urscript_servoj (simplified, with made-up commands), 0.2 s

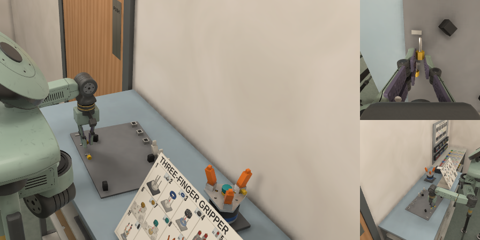R joints -112 101 80 111 76 95 93, 483 368 55, 0 0 -100, 100 -7 0, 14. Torso joints 615. Base. Camera -15 -936 1014, 49 70 -52, 84 -53 9
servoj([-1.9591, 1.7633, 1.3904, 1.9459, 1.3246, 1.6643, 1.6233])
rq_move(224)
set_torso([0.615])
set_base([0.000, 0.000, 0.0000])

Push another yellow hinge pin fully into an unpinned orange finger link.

servoj([-1.8823, 1.8237, 1.3582, 1.9687, 1.2534, 1.6621, 1.3613])
rq_move(241)
set_base([0.000, 0.000, 0.0005])
